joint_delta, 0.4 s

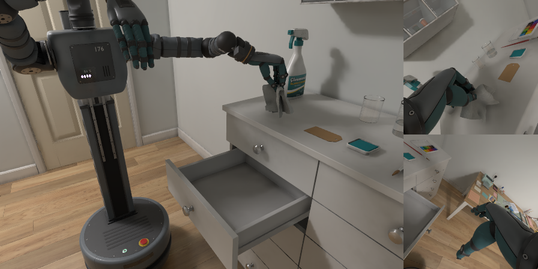R joints 122 6 -83 83 -96 96 -103, 445 65 1096, 0 0 -100, 100 0 0, 96, tips 15 -12 123, 21 106 124, 4 106 125, -13 107 122, -28 104 102. L joints 63 78 -53 104 29 -90 77, 471 502 961, 19 32 -93, -48 -80 -37, 0, tips 15 -39 125, 20 -53 126, 4 -50 126, -13 -47 121, -28 -49 109. Torso joints 639. Camera 1058 -113 1196, -79 43 -44, 50 87 -3

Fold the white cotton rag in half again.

L500484496487477500504500t503474489i500514495m500509496r500500500l500500500
